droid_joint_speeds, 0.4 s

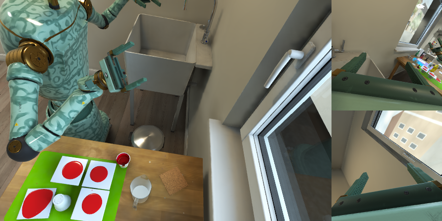R joints 38 63 -22 141 -28 -57 -30, 509 -280 469, 78 8 62, 49 -70 -53, 110. L joints 10 47 50 112 -93 87 -54, 453 435 354, 75 -65 -7, -64 -76 13, 110. Torso joints 232. Camera 613 -765 849, 2 63 -77, 99 11 12

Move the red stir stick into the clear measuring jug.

[0.36, 0.24, -0.58, -0.07, 1.34, -0.73, -0.29, 0.00, 0.00, 0.00, 0.00, 0.00, 0.00, 0.00, 0.00, 0.00, 0.000]
